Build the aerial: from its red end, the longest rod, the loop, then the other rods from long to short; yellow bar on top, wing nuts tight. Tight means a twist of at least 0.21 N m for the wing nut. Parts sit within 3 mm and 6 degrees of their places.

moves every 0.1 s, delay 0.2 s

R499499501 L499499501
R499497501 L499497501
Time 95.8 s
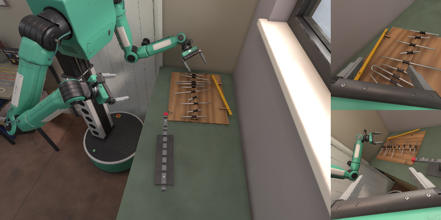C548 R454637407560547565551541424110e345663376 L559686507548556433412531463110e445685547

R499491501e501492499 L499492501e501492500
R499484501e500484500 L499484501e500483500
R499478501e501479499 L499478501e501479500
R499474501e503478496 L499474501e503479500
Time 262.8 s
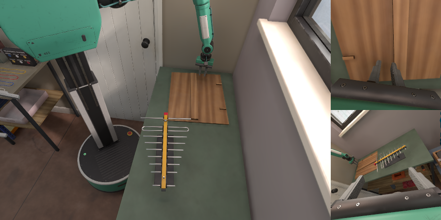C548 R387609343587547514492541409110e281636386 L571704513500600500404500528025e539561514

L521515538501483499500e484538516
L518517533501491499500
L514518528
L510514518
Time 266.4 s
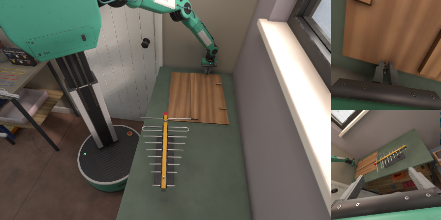C548 R387609343587547514492541409110e281635386 L585723538500600500400500496012e525600520

L494467490
L489468475
L484475460499502500500
L481481453
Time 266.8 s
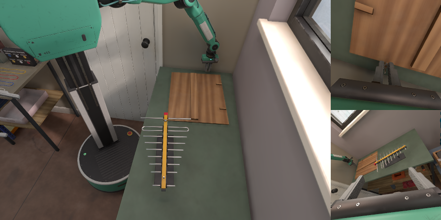C548 R387609343587547514492541409110e281635387 L584712535500600500400500496012e529585523

L480485452500502501500
L481487451500503501500
L481487452499503500500
L480486451499502500500
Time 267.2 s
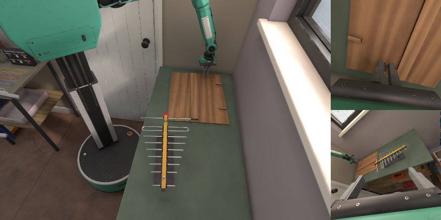C548 R387609343587547514492541409110e281636387 L577705517500600500400500499012e537566517

L480486451500502500500
L481487451500503500500
L481487452499503500500
L481486452499503500500
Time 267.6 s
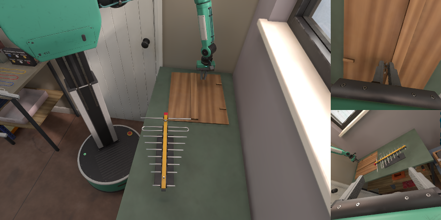C548 R387609343587547514492541409110e281635387 L567699493500600500400500504012e540558512

L481486452500503500500
L480487451500503500500
L480487452500503500500
L481486452500503500500
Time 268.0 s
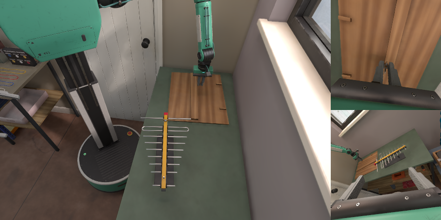C548 R387609343587547514492541409110e281635387 L559694471500600500400500509012e541556510

L481487452499504500500
L481487452499504500500
L481488452500503500500e488551506
L481489452500503500500
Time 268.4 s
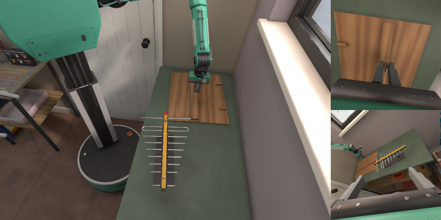C548 R387609343587547514492541409110e281635387 L551688450500600500401500514012e538566515

L481490451500504500500
L481493451500504500500
L480495450500503500500
L480496451500503500500
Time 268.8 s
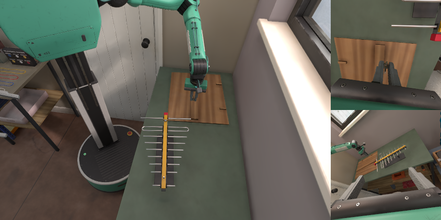C548 R387609343587547514492541409110e281636386 L542684428500600500402500519012e533590515

L481497451499504500500
L481498451499504500500
L480499451500503499500
L480499451500503499500e494527453
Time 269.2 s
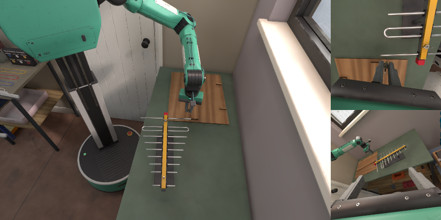C548 R387609343587547514492541409110e281636386 L534683406500600500403500525012e529611500

L481499451499503500500e494522452
L481499451499503500500e492520451
L481500451500503500500e490518450
L481499451500503500500e489514449
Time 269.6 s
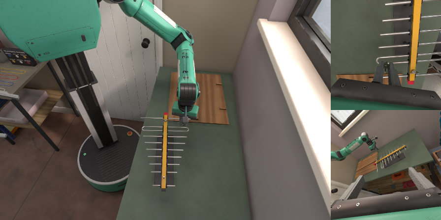C548 R387609343587547514492541409110e281635387 L526683387500600500404500529012e526623480

L481499451499503500500e488510450
L481499451499503500500e487508450
L481499452500502500500e486505450
L480499451500502500500e484501449
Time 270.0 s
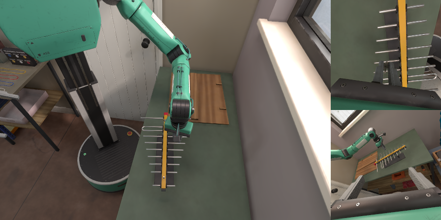C548 R387609343587547514492541409110e281635387 L516683362500600500406500534012e521630458

L481498451499502499500
L483499454499502499500
L484500458499502500500
L487504467499502500500
